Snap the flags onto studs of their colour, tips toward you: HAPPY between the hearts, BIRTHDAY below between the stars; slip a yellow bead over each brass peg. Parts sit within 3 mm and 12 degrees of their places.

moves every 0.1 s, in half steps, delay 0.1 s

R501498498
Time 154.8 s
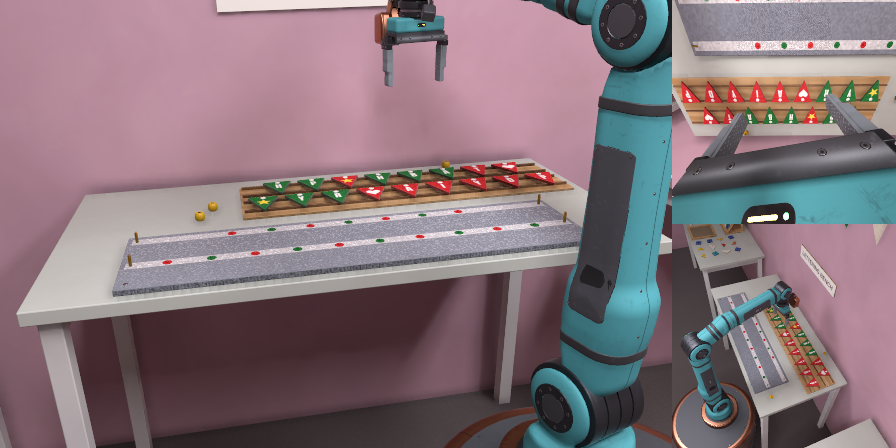C523 R541557574500600500408500461110

E497509
E491529
E484549
E483554
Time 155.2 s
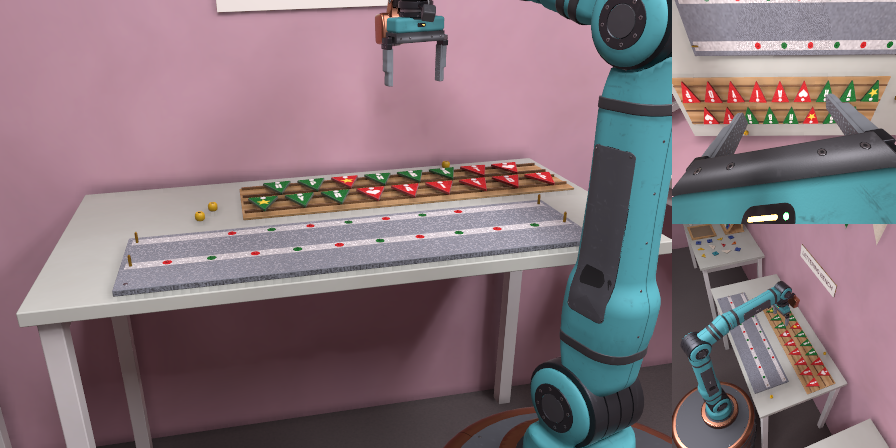C523 R541558574500600500408500461110

E487540
hold
hold
hold
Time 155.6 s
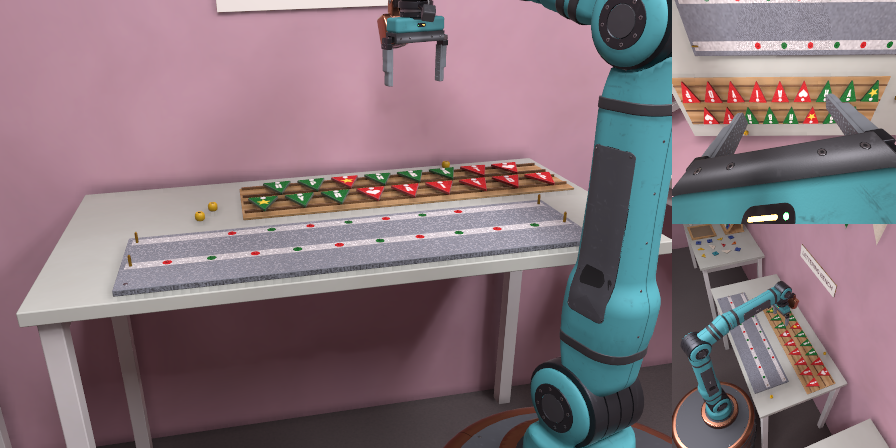C523 R541558574500600500408500461110

hold
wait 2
R498512499500486500483
R495526502500472500500
R491550505500460500500
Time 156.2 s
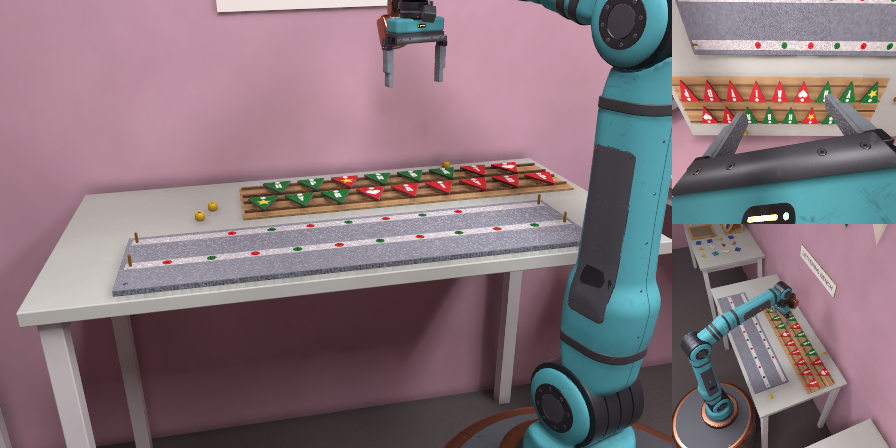C523 R541559574500600500410500456093

R489568508500454500500
R486582508500452500500
R485588509500452500500
R484592508502454501500
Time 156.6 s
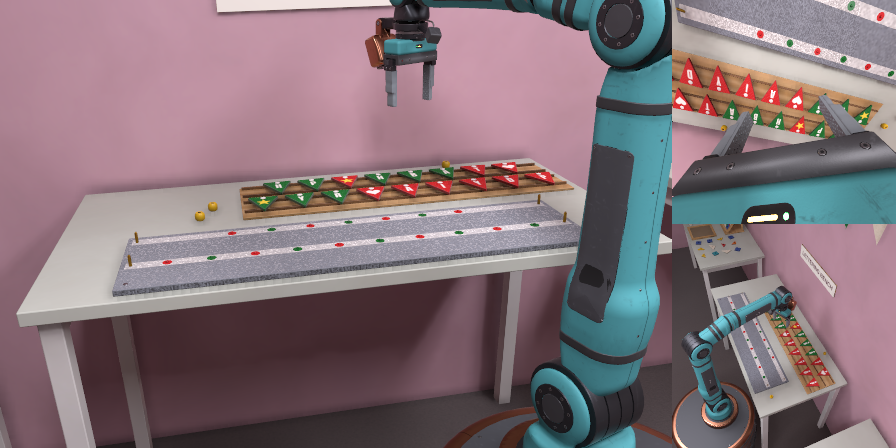C523 R539572576500600500425500434093

R484592510501454501500
R484592510501454501500
R485592510500452500500
R484594509500452500500
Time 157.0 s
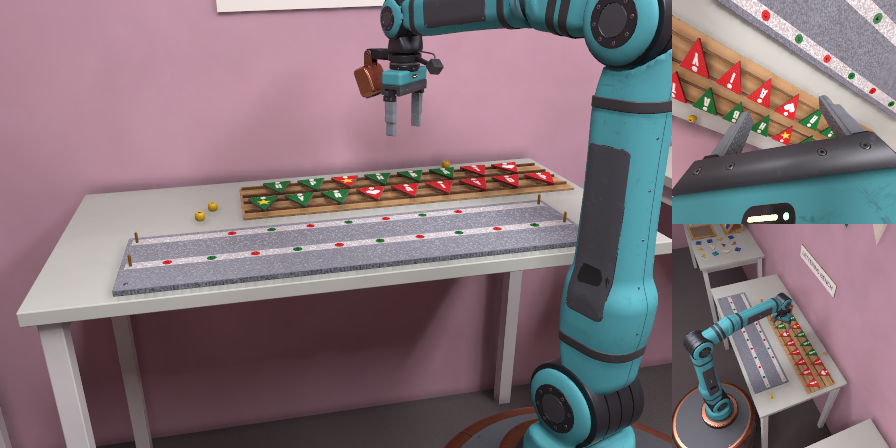C523 R536585577500600500442500418093

R485594510500452500500
R483592510500454500500
R483590510501454502500
R479588513501454502500
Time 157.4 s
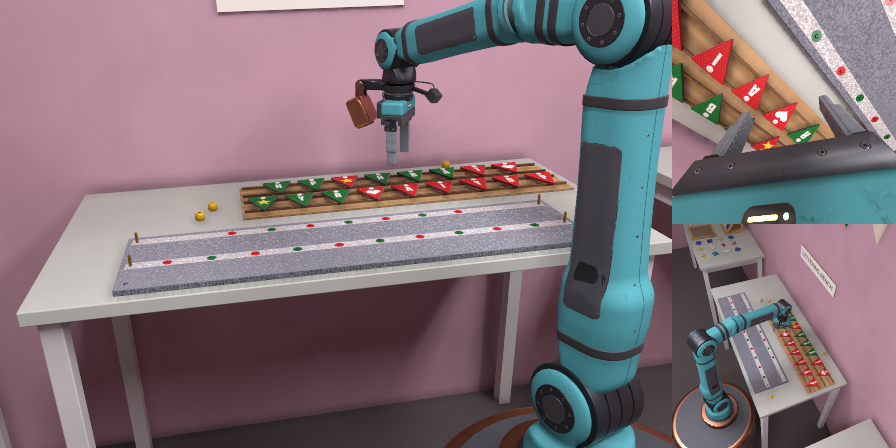C523 R533601579500600500466500406093

R474578517500454500500
R459556527500454500500
R446532536500452500500
R444518538500454500500
